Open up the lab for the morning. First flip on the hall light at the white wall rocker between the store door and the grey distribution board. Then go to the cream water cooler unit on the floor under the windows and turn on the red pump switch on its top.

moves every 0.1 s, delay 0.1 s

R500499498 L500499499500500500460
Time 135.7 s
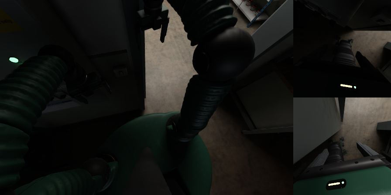C569 R504601360500600500589500546110e534540288 L440626301500600500589500546110e453537226 E474569

L504501500502501501460
R500498499 L510504502506502502460
L518508507511503504460
L523512514515504505472
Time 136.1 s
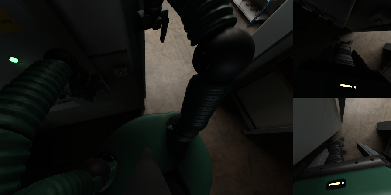C569 R504601360500600500589500546110e535540288 L444629302497600508590499543062e454537222 E474569

L524517521516505506500
L523520527517505506500
L520521533517505506500
L518521536518505506500
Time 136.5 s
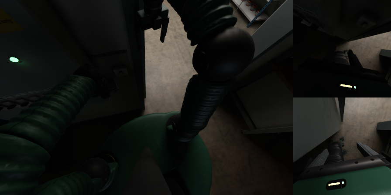C569 R504601360500600500589500546110e534540288 L453637314489594531593499537048e455537224 E474569

L515520536517505505500
L512518533516505505500
L509516530515504505500
L507514526513504504500
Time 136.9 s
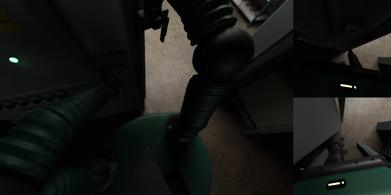C569 R504601360500600500589500546110e534540288 L458646328484584552595499531048e455538235 E474569

L504511524512504503500
L501509522512504504500
L500507518511503504500
L500504515510503503500
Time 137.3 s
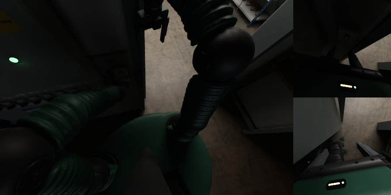C569 R504601360500600500589500546110e534540288 L459651338483574565597500525048e456540245 E474569

L499501508
L499499502
hold
hold
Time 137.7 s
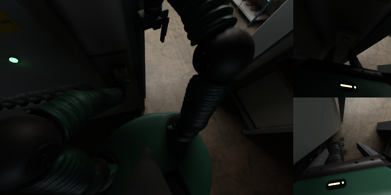C569 R504601360500600500589500546110e534540288 L459651340483571568597500524048e456541247 E474569

hold
hold
L499498498
L499497497
hold
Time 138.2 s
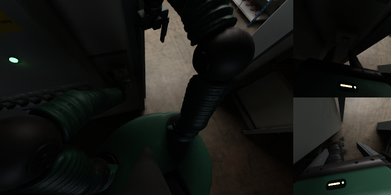C569 R504601360500600500589500546110e534540288 L459651340483571569597500524048e456541247 E474569

hold
hold
L500499499500500500460
L500499501500500500460
L500498503501500500460
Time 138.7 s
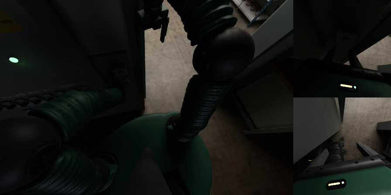C569 R504601360500600500589500546110e534540288 L459651340483571568597500524035e456541247 E474569

L499498504501500500472
L499498504
L499498504
L500498504e504501503
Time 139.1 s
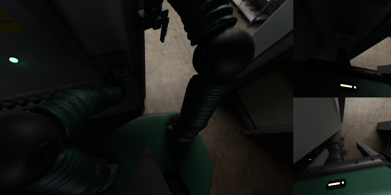C569 R504601360500600500589500546110e534540288 L459651342483570569597500524000e456542248 E474569

L500498504
L500498504
L499498505
L498498505
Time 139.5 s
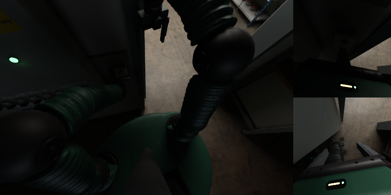C569 R504601360500600500589500546110e534540288 L459651344483570569597500524000e457542250 E474569

L498498504
L498498504
L498498504
L498497504
